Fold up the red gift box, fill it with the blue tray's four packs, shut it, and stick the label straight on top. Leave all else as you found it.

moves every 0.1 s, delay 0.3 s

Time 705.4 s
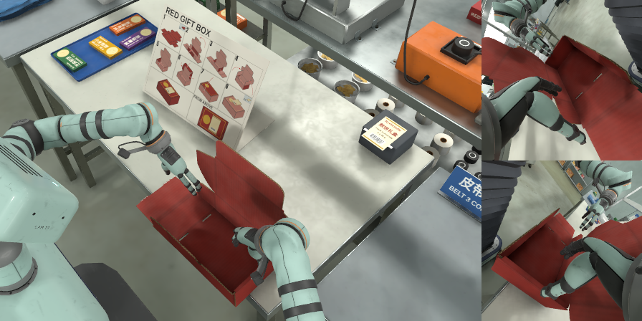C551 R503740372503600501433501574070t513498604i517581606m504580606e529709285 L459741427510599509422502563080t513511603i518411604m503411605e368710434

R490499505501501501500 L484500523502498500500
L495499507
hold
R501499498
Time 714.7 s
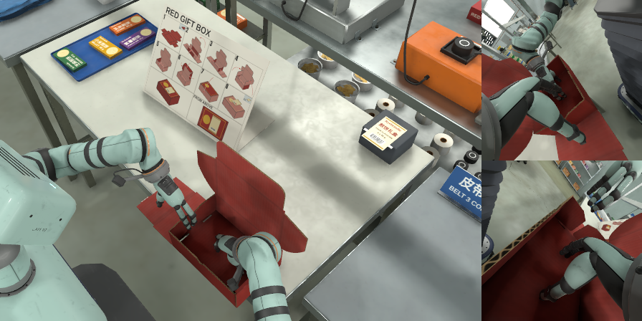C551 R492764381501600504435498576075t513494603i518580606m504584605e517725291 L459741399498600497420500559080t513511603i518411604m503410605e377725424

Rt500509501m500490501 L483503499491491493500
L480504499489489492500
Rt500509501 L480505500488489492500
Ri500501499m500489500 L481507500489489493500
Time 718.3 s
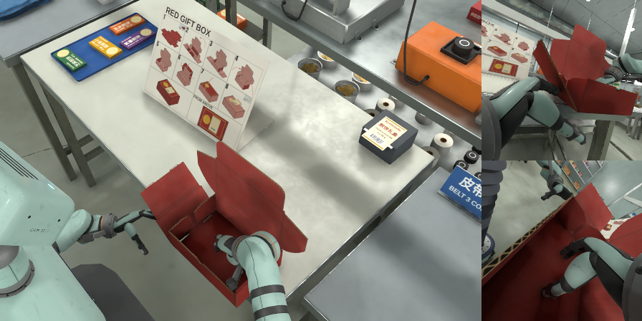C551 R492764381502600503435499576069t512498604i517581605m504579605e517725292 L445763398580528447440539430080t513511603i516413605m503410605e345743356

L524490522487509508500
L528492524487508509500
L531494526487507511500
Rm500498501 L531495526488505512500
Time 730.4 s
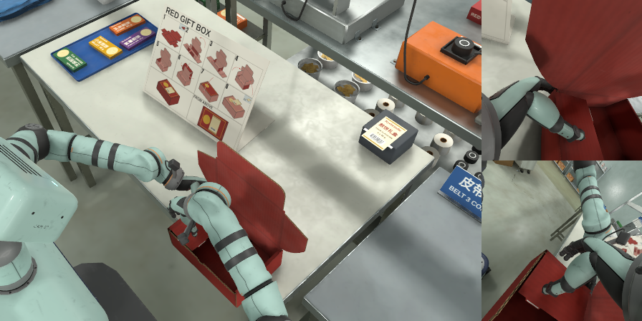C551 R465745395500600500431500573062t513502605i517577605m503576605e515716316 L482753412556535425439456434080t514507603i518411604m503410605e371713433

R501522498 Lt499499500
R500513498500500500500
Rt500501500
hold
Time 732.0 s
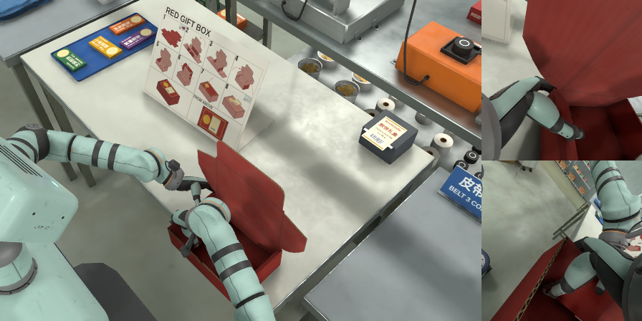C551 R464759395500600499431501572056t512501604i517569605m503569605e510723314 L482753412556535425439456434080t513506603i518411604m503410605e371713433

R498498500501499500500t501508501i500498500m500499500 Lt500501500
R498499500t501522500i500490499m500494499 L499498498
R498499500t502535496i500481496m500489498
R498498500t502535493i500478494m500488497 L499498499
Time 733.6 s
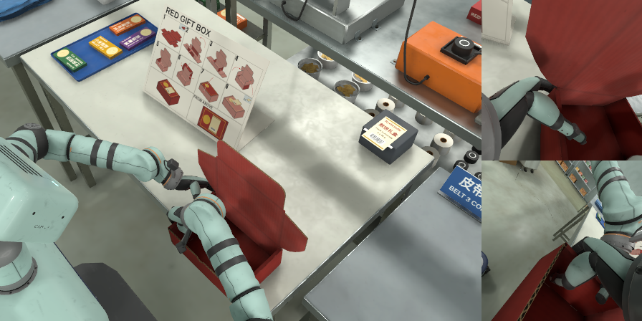C551 R461759398501600500429501571017t512522603i513551604m503552604e508723317 L482752412556535425439456434080t513511603i518411604m503410605e370713433

R499498500
Rt503526489i502478490m500490497
Rt502525489m500491497
hold
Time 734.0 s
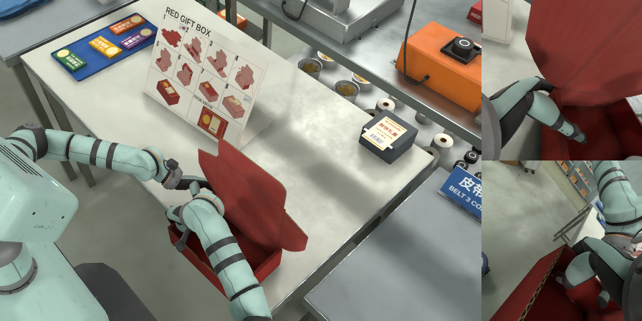C551 R460759398501600500429501570004t513529602i516545603m504546603e508723318 L481752412556535425439456434080t514511603i518411604m503410605e370713433

Lt498500500
Rt502522490i500487494m500494497 L500500499500499500500
Rt502519492i500489495 L500504500
R500499499t501516494i500490496m500495498 L500507500500498500500t497499500
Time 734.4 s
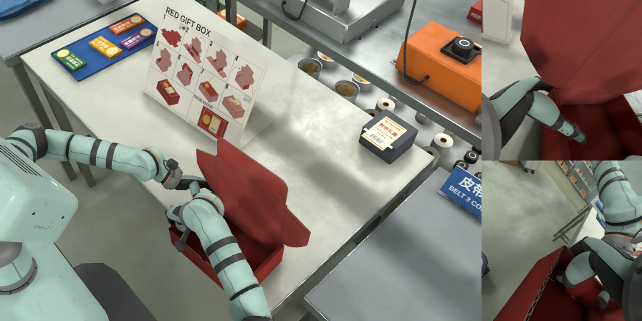C551 R460759398501600500429501570004t512528603i517544603m504545604e508723318 L481752412556535425439456434080t514511603i518411604m503410605e370713433

Rt501515495i500489495m500496498 L500509501
Rt501513495i500490495 L500510501501498499500t493495501
Rt501513496i501490496 L500511501501498499500t491493502
Ri501491496m500497498 L499511501t490491503
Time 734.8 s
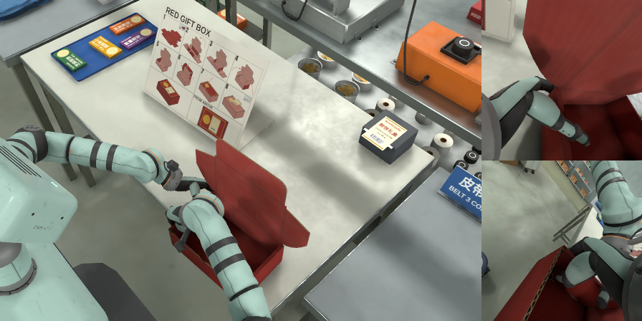C551 R460759398501600500429501570005t512528603i516544604m503545604e508723318 L481754412558535426441456433080t518515602i518411604m503410605e370714432

Rt501512496i500492497 Lt486489503
Ri499493497 Lt483486505
Rt501515496i499490497m501494499 Lt481484505
Lt479483505
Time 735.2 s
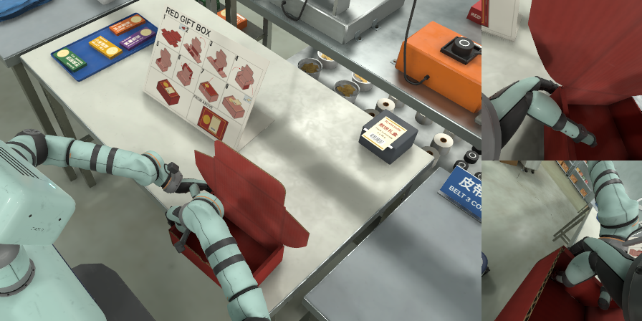C551 R460759398501600500429501570005t512527604i518544604m503545604e508723318 L481756413559535427442456431080t525519600i518411604m503410605e370716431

Ri500489496 Lt478480505
Rt501515495m500494497 Lt477478505
L500507500t476476505
Lt475477504
Lt475476504
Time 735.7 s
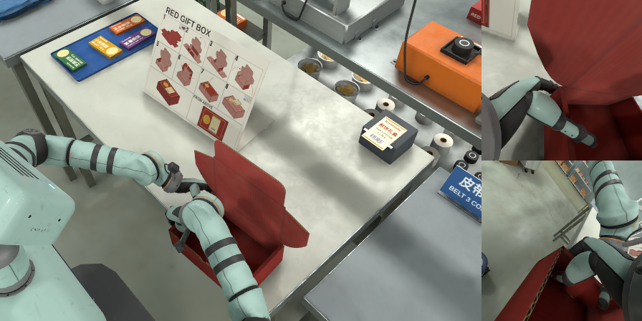C551 R460759398501600500429501570005t512527604i516544605m504545605e508723318 L481756413559536427443455431080t525519600i518411604m503410605e370716431

Lt476475504
Lt477473504
Lt478472504
hold
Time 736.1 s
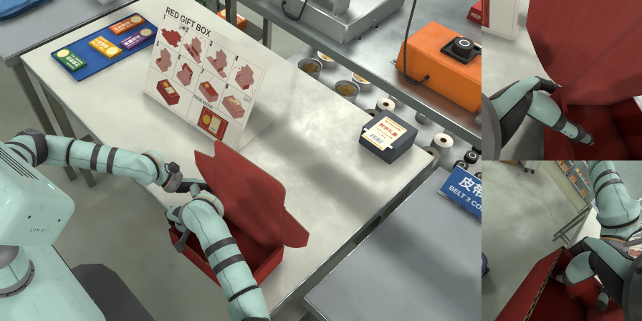C551 R460759398501600500429501570005t512527604i517544605m503545605e507723318 L481756413559536428443455431080t522516601i518411604m503410605e370716431

Lt477473503
hold
hold
hold
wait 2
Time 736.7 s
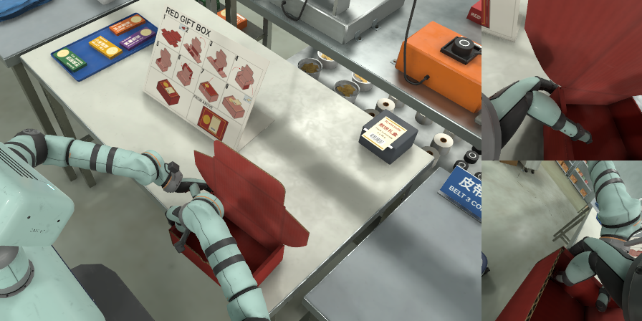C551 R460759398501600500429501570005t512527604i517544605m503545605e508723318 L481755413559536428443455431080t521513602i518411604m503410605e370715431

hold
Ri500491496m501494497
Lt478476502
R500498500
Lt478477502
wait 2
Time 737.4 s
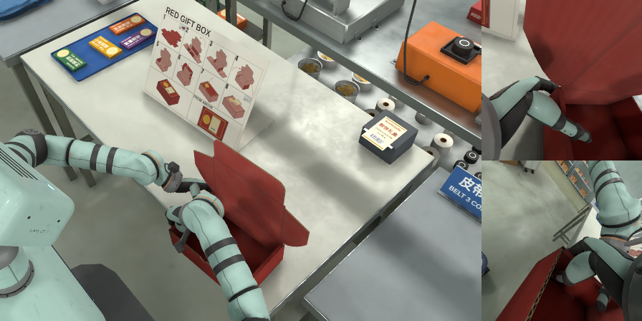C551 R460759398501600500429501570005t512527604i518543605m503545605e508723318 L481755413559536428443455431080t520513602i518411604m503410605e370716431

Lt478478502
hold
Rt503515494m500493496 Lt478479502
Lt478480502
hold
Lt478481502
hold
Lt478481502
Lt478481502
hold
Lt478482502
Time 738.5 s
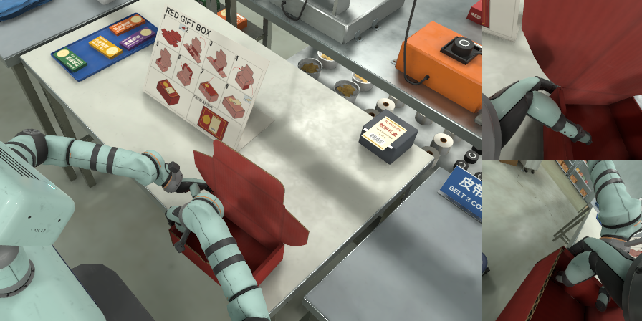C551 R460759398501600500429501570005t512526604i518543605m503544604e507723318 L482755413559536428443455431080t520515602i518411604m503410605e370716431

hold
Lt479483502
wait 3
Lt480483502
hold
hold
Lt480484502
Lt480485501
hold
Lt480486501
Lt479488501
Lt480489500
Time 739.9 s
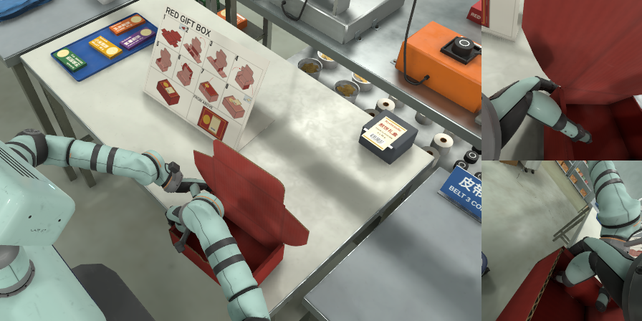C551 R460759398501600500429501570005t512526604i518543605m503544604e507723318 L481756413559536428443455431080t521512602i518411604m503410605e370716431

Lt482489501
Lt483489501
hold
Lt484488502
Rt504515495i499492497m501492496 Lt485488502
Rt504518493i498490495m501491495 L499505500t486487502
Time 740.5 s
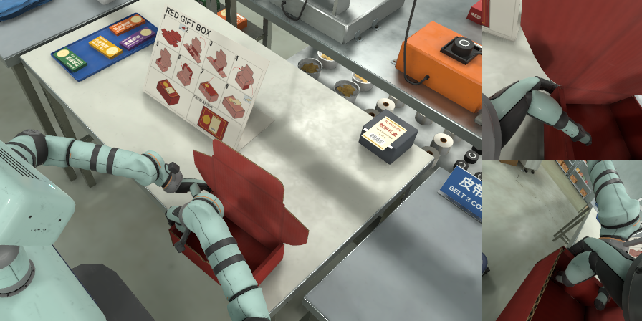C551 R460759398501600500429501570005t512526604i518543605m503544604e507723318 L481756413559536428443455431080t520515601i518411604m503410605e370716431

Rt504524490i498486493m502489494 L499499500500500498500t487488502
Rt504525489 L499492500500499498500t488489502
Rt505527489i500485494m503488494 L498488500t491491502
L495486501501500498500t496494501
Ri500485493m503488493 L489486506t499498500
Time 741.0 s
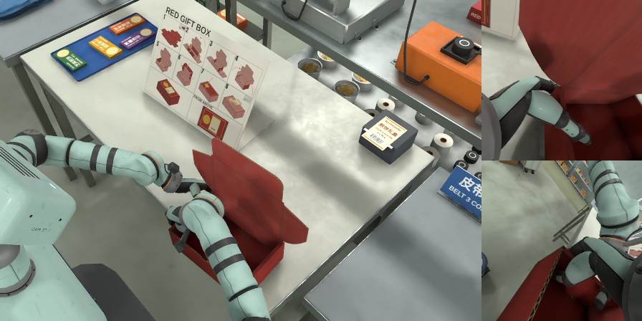C551 R460759398501600500429501570004t512526604i517543605m502544604e508723318 L481756413559536428443455431080t520515601i518411604m503410605e370716431

L483489511t501501500
L478491516500500499500t504503500
L476492519t502504501
L480493515505505500500t502503501
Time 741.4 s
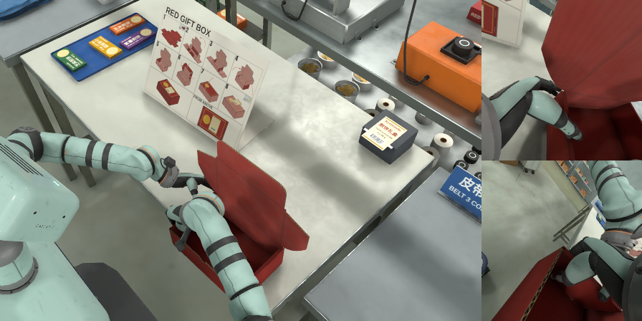C551 R460759398501600500429501570004t513526604i516542605m503543604e508723318 L479751416561536429444456430080t511506603i518411604m503410605e366713432

L486493508510509500500t500502500
L489493505512511501500t499501500
Rt502528488 L489493504513512501500
L489493504513511501500
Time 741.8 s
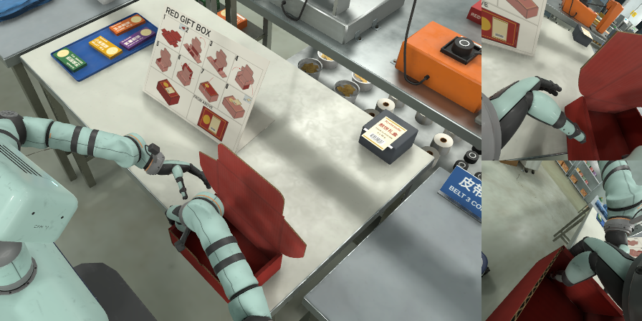C551 R460759398501600500429501570003t513526604i517542605m502542604e508723318 L469748423559538429442459430080t514510603i518411604m503410605e359702435

L489493504512511501500
L488493505512512501500
L489493505513511501500
L489493504513511500500
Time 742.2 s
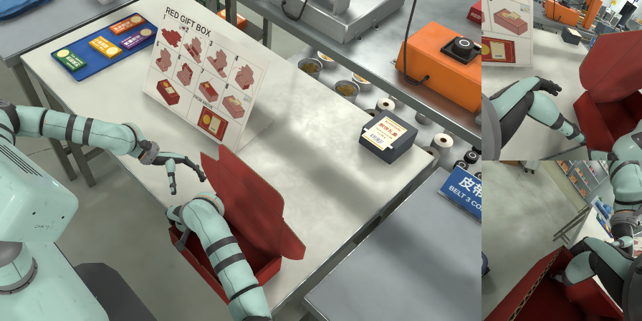C551 R460759398501600500429501570003t513526604i517542605m502542604e508723318 L464746426547552428431471434080t513511603i518411604m503410605e356696437

L489493504512511500500
L488493504512511501500
L488493504513511501500
R500499498500499500500 L488493505513512501500
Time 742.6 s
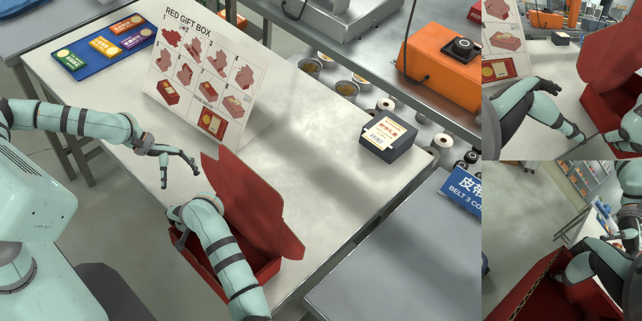C551 R460759398501600500429501570003t513526604i517542605m502542604e508723318 L458744429534566433420482442080t513511603i518411604m503410605e354692437

R500499498500498500500t501528488 L488493504513512501500
R500499499500498500500 L488494504513511501500
R500498499500498500500 L488493504513511501500
R500498499500498500500 L487493504513512501500
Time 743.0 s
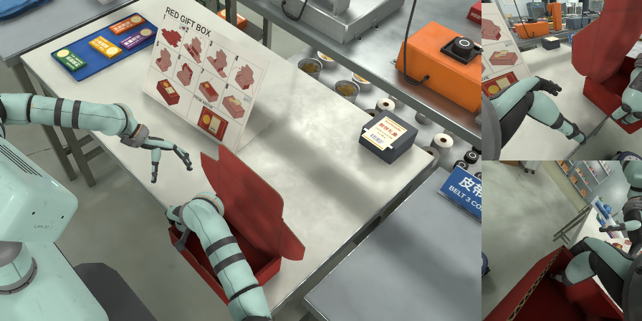C551 R460759398501600500428501570003t513526604i517542605m502542604e508723318 L453742432522578442411491454080t513511603i518411604m503410605e351688437

R500499499501498500500 L487493504513512501500
R500499499501497500500 L487493504514512501500
L487493504514512501500
R500498498500498500500 L487493504513512501500
